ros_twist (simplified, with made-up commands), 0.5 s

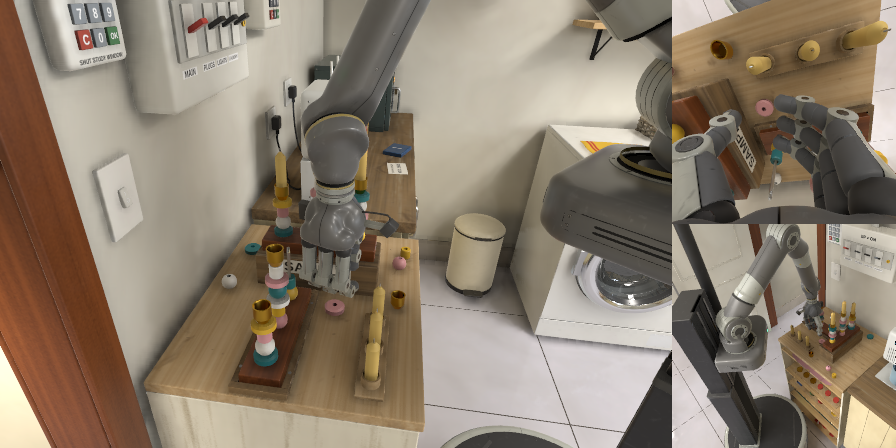R 402 322 111, 2 -6 -100, -39 92 -7, 48, tips 0 -71 176, 30 -3 167, 0 0 171, -30 -4 167. Base. Camera -44 728 564, 65 -59 -48, -66 -75 2

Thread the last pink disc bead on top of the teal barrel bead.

twist: {linear: {x: 0.023, y: -0.032, z: -0.120}, angular: {x: -0.10, y: -0.09, z: 1.18}}
gripper: {position: 0.048}
thumb: {thumb_x: 0.000, thumb_y: 0.000, thumb_z: 0.000}
index: {index_x: 0.000, index_y: 0.000, index_z: 0.000}
middle: {middle_x: 0.000, middle_y: 0.000, middle_z: 0.000}
ring: {ring_x: 0.000, ring_y: 0.000, ring_z: 0.000}
cmd_vel: {linear: {x: 0.000, y: 0.000}, angular: {z: 0.000}}
